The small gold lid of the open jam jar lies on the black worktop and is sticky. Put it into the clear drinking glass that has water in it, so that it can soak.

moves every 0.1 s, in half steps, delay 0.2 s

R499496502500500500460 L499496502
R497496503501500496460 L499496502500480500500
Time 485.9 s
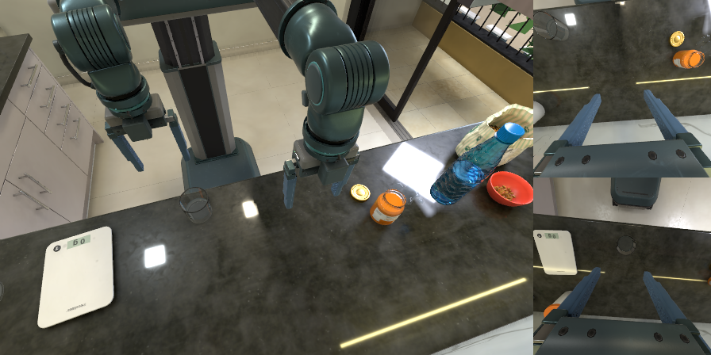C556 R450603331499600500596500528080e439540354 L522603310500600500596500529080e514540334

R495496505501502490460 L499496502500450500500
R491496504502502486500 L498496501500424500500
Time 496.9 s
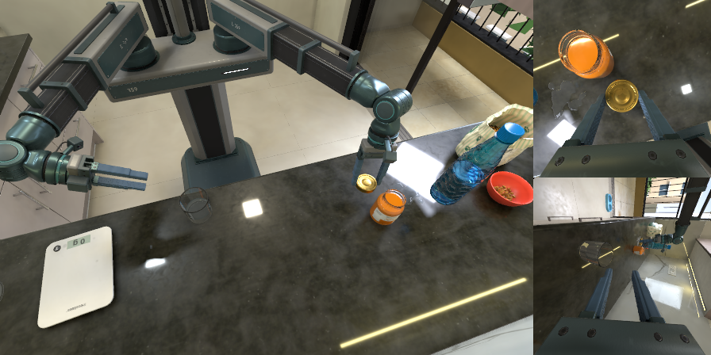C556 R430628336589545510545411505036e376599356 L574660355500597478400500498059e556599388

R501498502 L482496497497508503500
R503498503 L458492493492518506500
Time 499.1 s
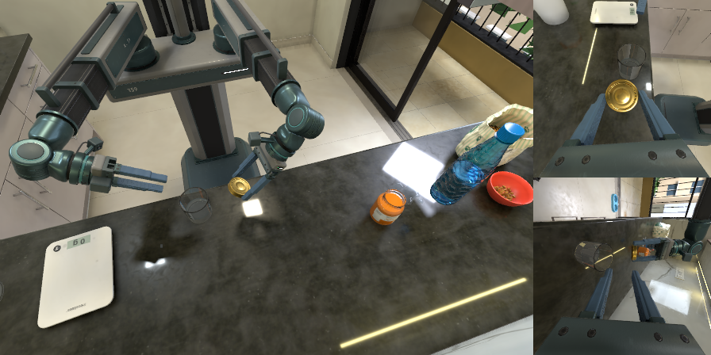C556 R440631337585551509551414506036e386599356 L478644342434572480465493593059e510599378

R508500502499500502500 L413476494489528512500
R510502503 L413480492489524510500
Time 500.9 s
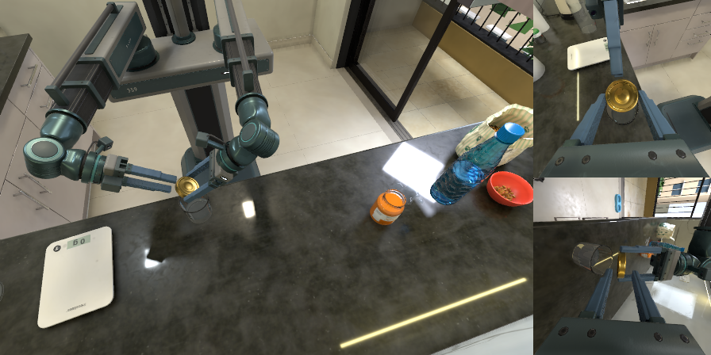C556 R445634339582556509556417506036e392599358 L450640338424565492489500599059e492599369

R511504507
R503500503
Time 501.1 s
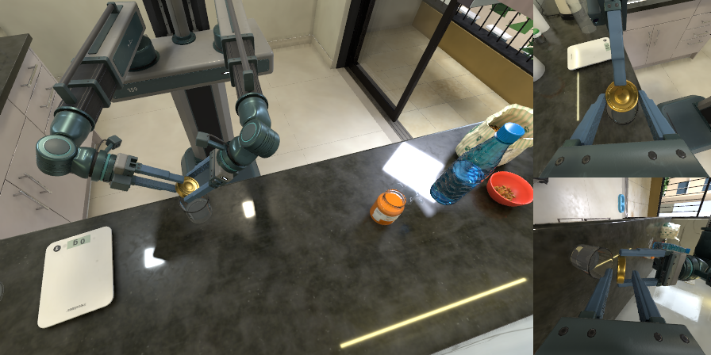C556 R448636340581559509558419506036e395599359 L450640338424565492489500599059e492599369

R499498502
R499498502500502500464
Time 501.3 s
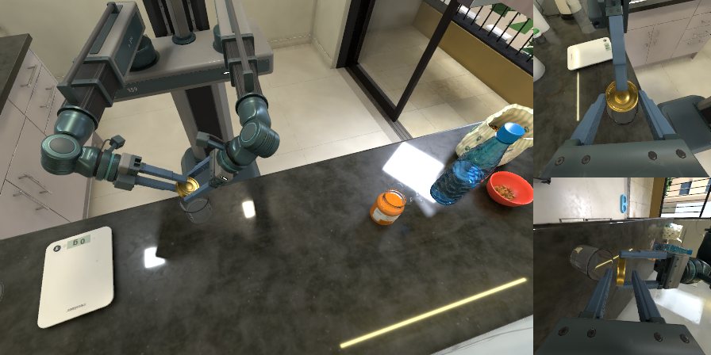C556 R448636340580559509559419507036e396599360 L450640338424565492489500599059e492599369

hold
R499496502500500500500
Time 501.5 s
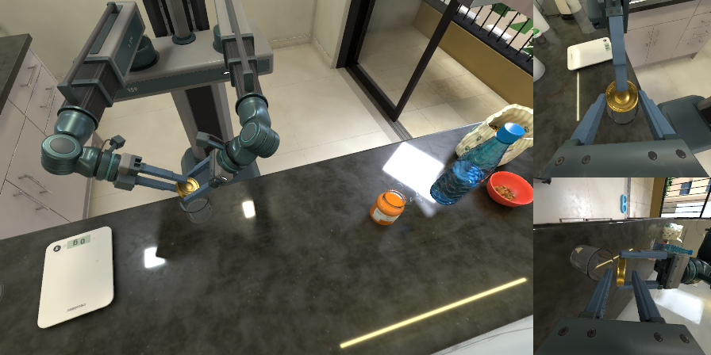C556 R448636340580559508559419506036e396599360 L450640338424565492489500599059e492599369

hold
hold
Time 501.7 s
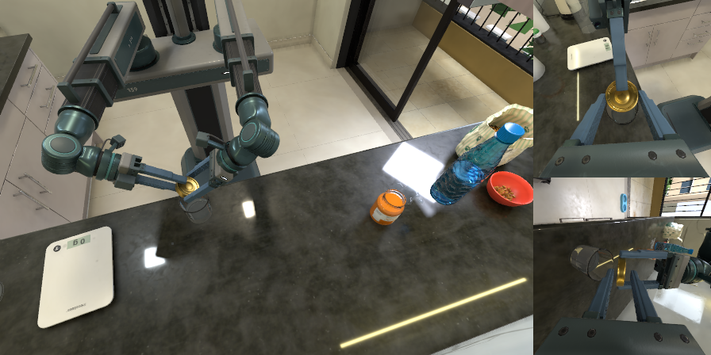C556 R448636340580559508559419506016e396599360 L450640338424565492489500599059e492599369

hold
L499500502499500498521
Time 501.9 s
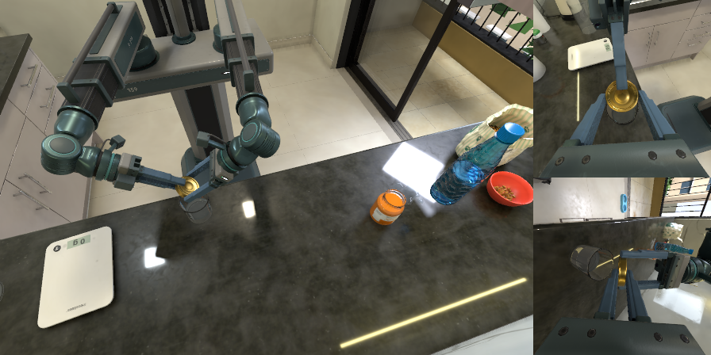C556 R448636340580559508559419506013e395599360 L450639338424564492489500599059e493599369

hold
hold
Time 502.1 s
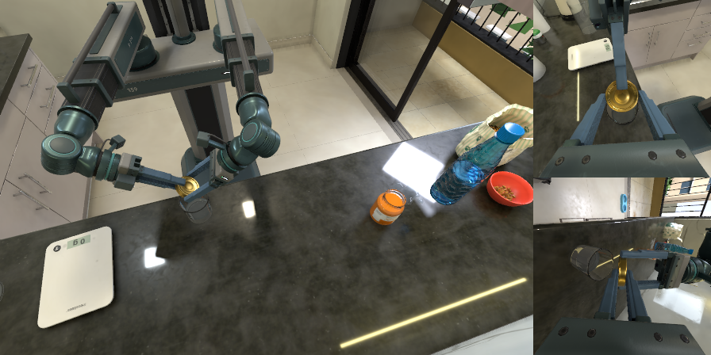C556 R448636340580559508559419506013e395599360 L451639338424564491489500599059e493599369

hold
hold
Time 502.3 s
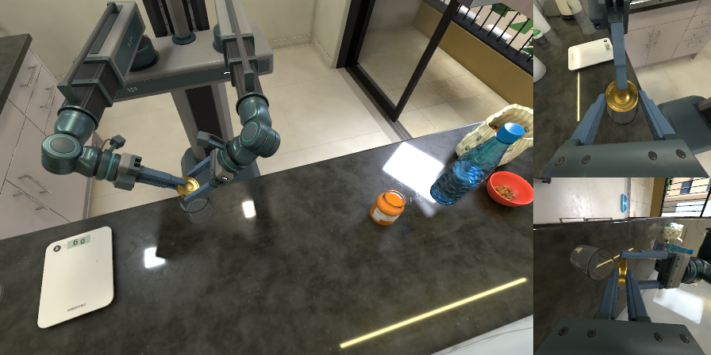C556 R448636340580559508559419507013e396599360 L451639338424564491489500599063e493599369

L499498502500500500500
R502506501499500504500 L519490505499500504500
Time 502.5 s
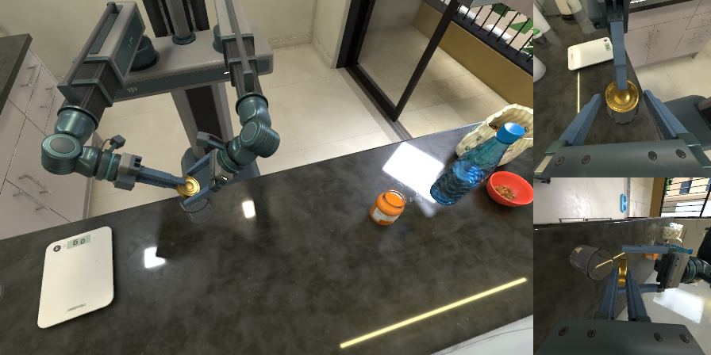C556 R448636340580559508559419506013e396599360 L450640338424565491489500599080e492599369

R505518495499500512500 L558480509499500510500
R507532496499500520500 L586474512498500514500
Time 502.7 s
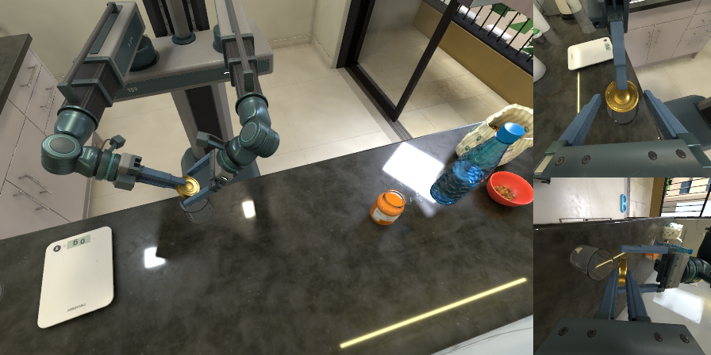C556 R448637339580560508560420507013e396599360 L452639339424564491489500599080e494599369

R506542500497500528500 L592470512498502516500
R503546503496500532500 L577472512498502514500
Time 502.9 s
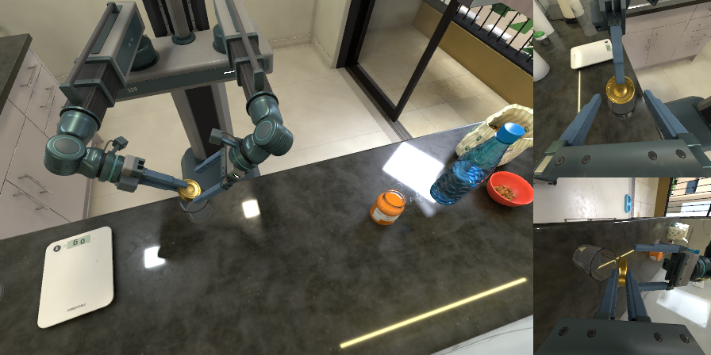C556 R449639339577564508563423507013e397599359 L459637339421561491489500599080e498599369

R503544503496500532500 L558480509499500510500
R504540501496500532500 L533486507
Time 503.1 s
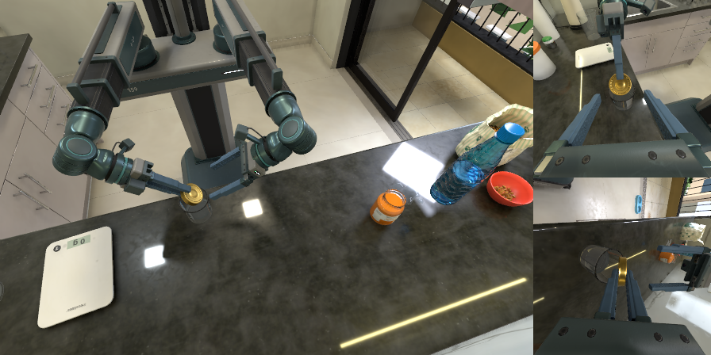C556 R450646339567574507574433508013e404599359 L471634341417555491489500599080e513599370

R503536503496500532500 L512492503499500502500
R503530503496500530500
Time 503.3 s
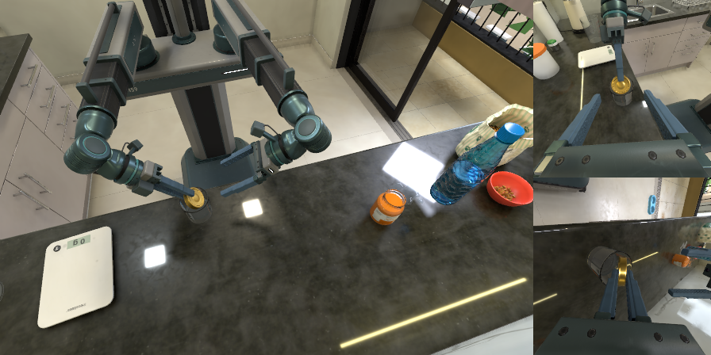C556 R450650339557582506581443509013e409599360 L475632341416553491489500599080e517599370

R503524503498500524500
R502516501499500520500 L499498502
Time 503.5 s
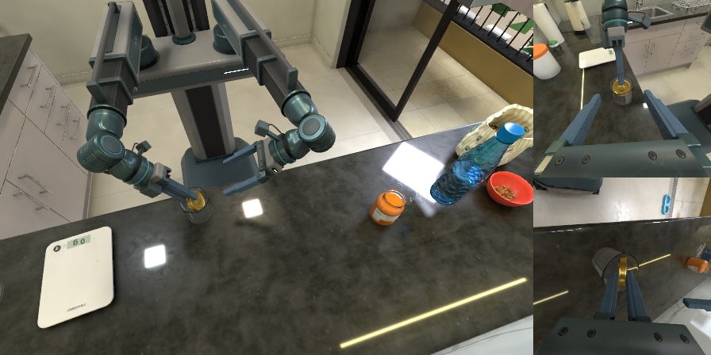C556 R451654339547588505587452510013e414599360 L475632341416553491489500599080e518599370

R500512500498500516500
R501506502497500510500
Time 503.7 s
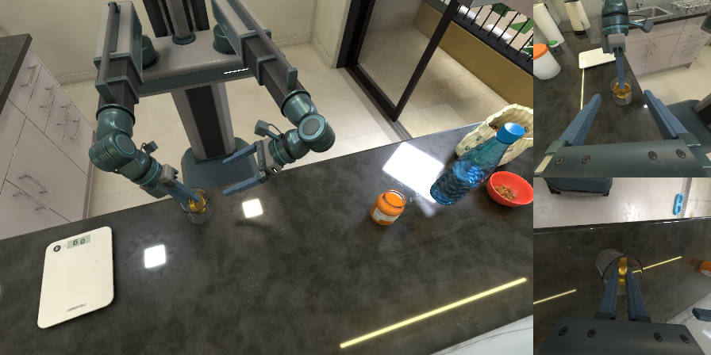C556 R451656339540592504591460510013e418599360 L475632341416553491489500599080e518599370

hold
hold
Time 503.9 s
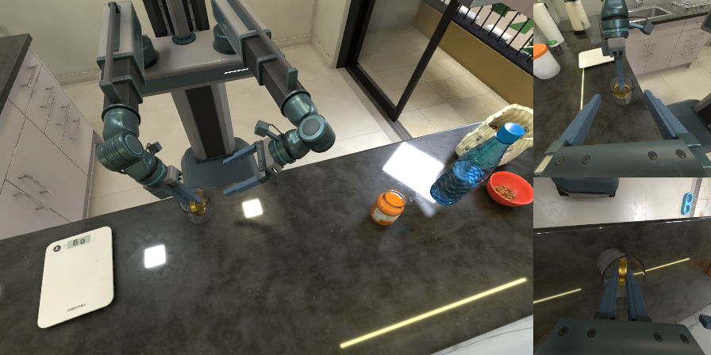C556 R451657339536593504593464510013e420599361 L475632341416553491489500599080e518599370

hold
hold
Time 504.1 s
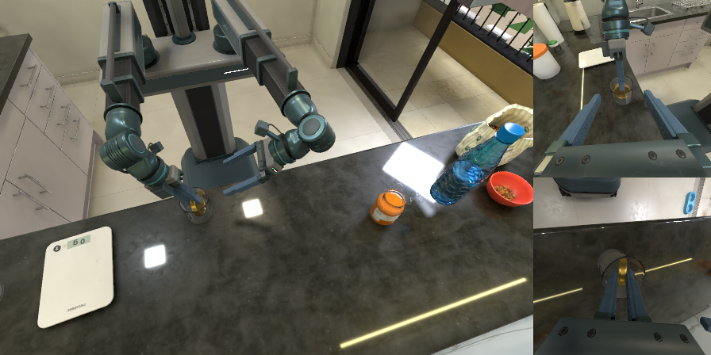C556 R451657339536593503593464510013e421599361 L475632341416553491489500599080e518599370

hold
R498496501
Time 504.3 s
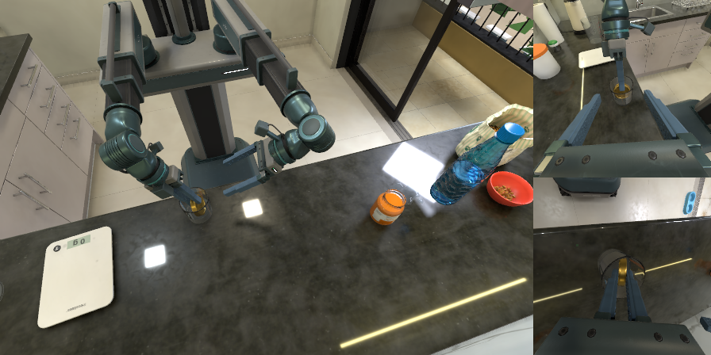C556 R451657339536593503593464510013e421599361 L475632341416553491489500599080e518599370

hold
hold
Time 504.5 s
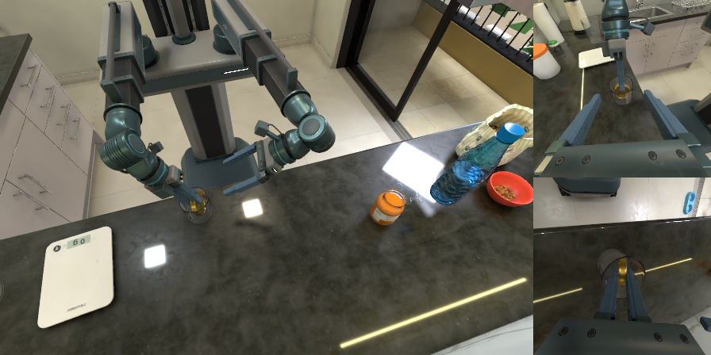C556 R451657339536593503593464510013e420599361 L475632341416553491489500599080e518599370

hold
R499498502500500500510
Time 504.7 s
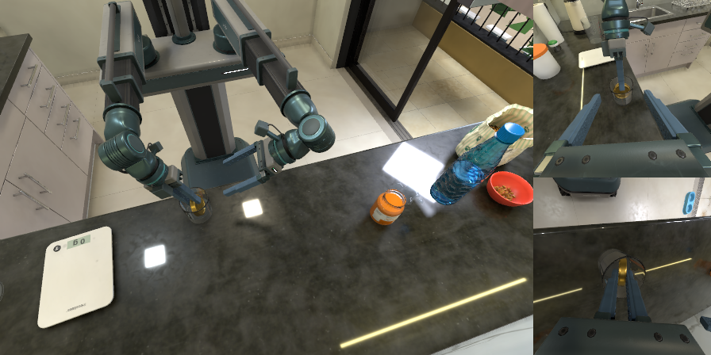C556 R451657339536593503593464510013e420599361 L475632341416553491489500599080e518599370

R499498502500500500507
hold
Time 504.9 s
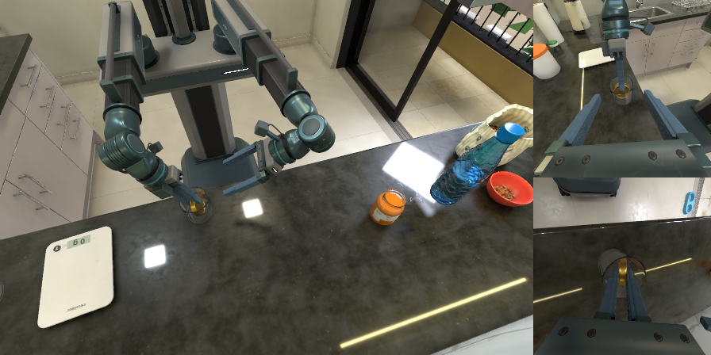C556 R451657339536593503593464510013e420599361 L475632341416553491489500599080e518599370

hold
hold
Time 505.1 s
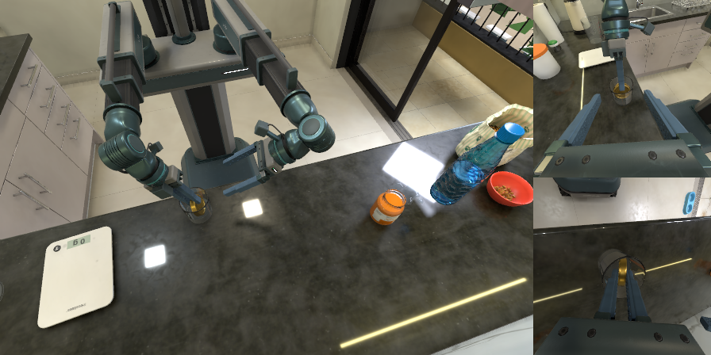C556 R451657339536593504593464510020e420599361 L475632341416553491489500599080e518599370

hold
R502492501502500494500
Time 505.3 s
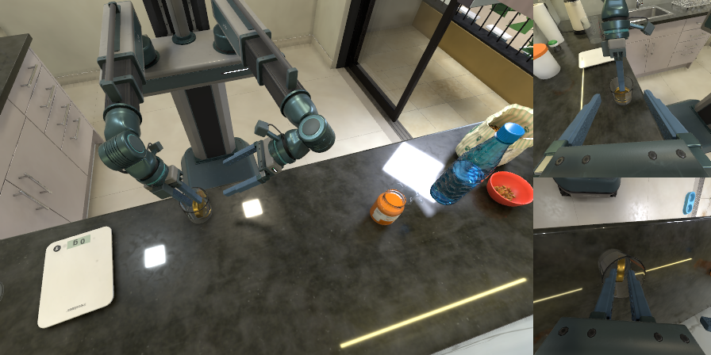C556 R451657339536593504593464510020e420599361 L475632341416553491489500599080e518599370

R504484501502500486500
R501476502502500476500
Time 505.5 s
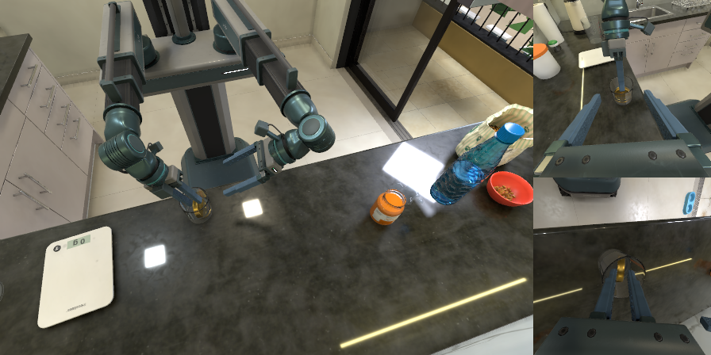C556 R452657339538593504592462510020e420599360 L475632341416553491489500599080e518599370

R501464502504500468500
R499456502503500464500
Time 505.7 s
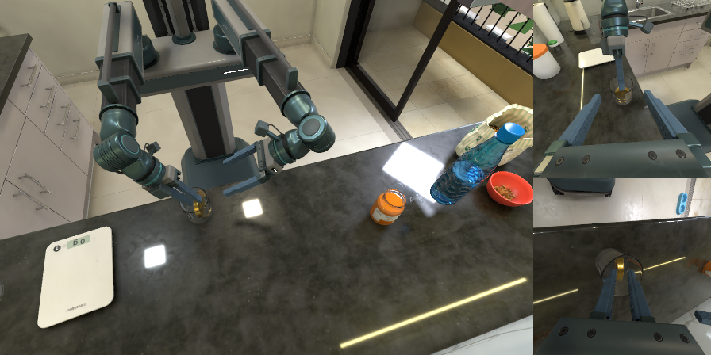C556 R452655339545589505588454510020e416599360 L475632341416553491489500599080e518599370

R499452502503500464500
R491446502503500464500
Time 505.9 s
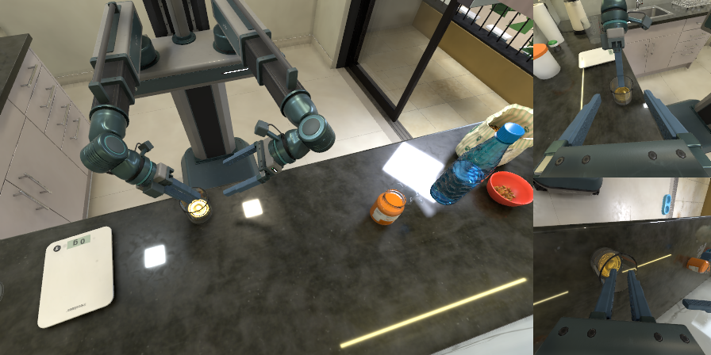C556 R452650339557582506581443509020e410599360 L475632341416553491489500599080e518599370

R474442497503500464500
R453438496503500464540
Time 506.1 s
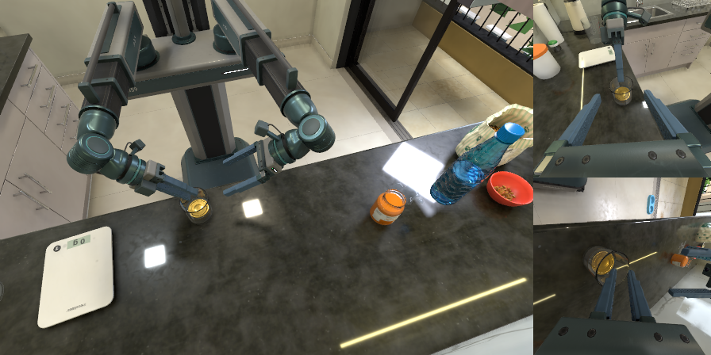C556 R451645339568573507573432508020e404599359 L475632341416553491489500599080e518599370

R433434495503500464540
R425436495503500466540
